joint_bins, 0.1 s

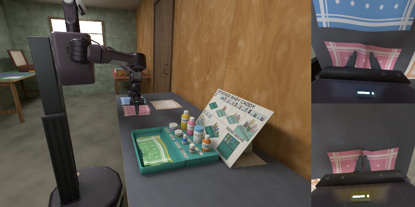R joints 81 -4 -117 72 -62 -1 92, 438 58 14, 0 0 -100, -97 25 0, 2. L joints 90 41 -124 89 -55 0 34, 485 247 25, 0 0 -100, 97 -25 1, 38. Torso joints 766. Base. Camera 49 -1068 493, 42 85 -32, 90 -44 1

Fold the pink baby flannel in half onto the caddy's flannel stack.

128 128 128 128 128 128 128 2 128 128 128 128 128 128 128 122 128 128 128 128
